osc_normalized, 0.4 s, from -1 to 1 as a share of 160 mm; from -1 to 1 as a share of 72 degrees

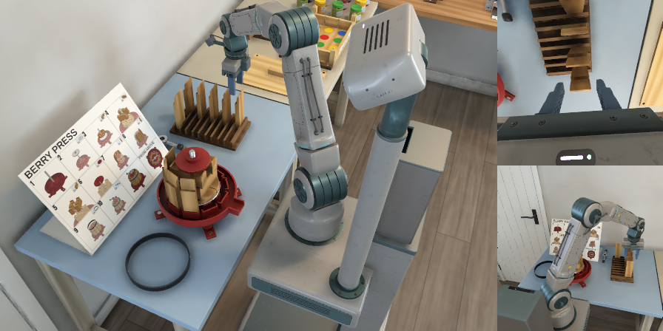R 449 -328 186, 0 0 -100, 4 -100 0, 53. Base. Camera -96 795 1146, 28 -62 -73, -91 -40 0

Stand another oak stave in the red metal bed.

[0.007, 0.002, -0.159, 0.000, 0.000, 0.000, 0.04, 0.000, 0.000, 0.000]
